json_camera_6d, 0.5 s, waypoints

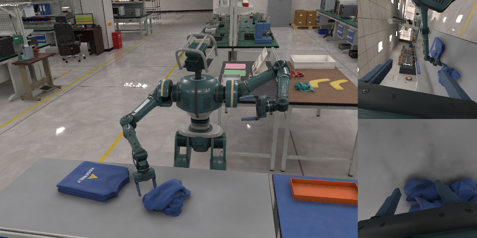R -172 397 1673, 16 97 19, 91 -22 35, 80. L 342 -54 1638, -99 11 13, 15 91 39, 110. Base. Camera 1875, -4 -91 -41
{"right": {"position": [-0.172, 0.397, 1.673], "rotation": [-0.383, -0.117, 0.916, 0.910, -0.217, 0.353], "gripper": 0.080}, "left": {"position": [0.342, -0.054, 1.638], "rotation": [0.079, -0.400, 0.913, 0.153, 0.910, 0.385], "gripper": 0.110}, "base": [0.000, 0.000, 0.000]}

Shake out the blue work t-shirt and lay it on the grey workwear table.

{"right": {"position": [-0.171, 0.410, 1.677], "rotation": [-0.385, -0.108, 0.916, 0.910, -0.209, 0.358], "gripper": 0.080}, "left": {"position": [0.342, -0.054, 1.638], "rotation": [0.078, -0.400, 0.913, 0.153, 0.910, 0.385], "gripper": 0.110}, "base": [-0.001, 0.000, 0.000]}
